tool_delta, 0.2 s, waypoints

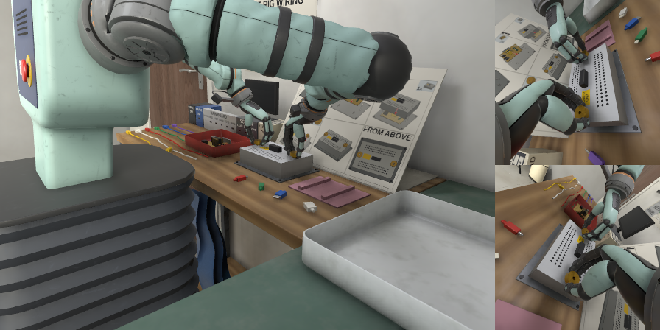R 117 262 884, 0 100 -1, -42 1 91, 17, tips 12 24 104, 21 53 106, 6 53 105. L 26 264 1004, -1 100 1, -94 -1 35, 17, tips 11 -25 104, 20 -54 105, 5 -54 105. Base. Camera 1144, 0 32 95, 100 1 0

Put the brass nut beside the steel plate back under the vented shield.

R501499500499500537485t504517495i498490497m499492497 L498499499500500535485t502486496i499511497m500509497 B500500500
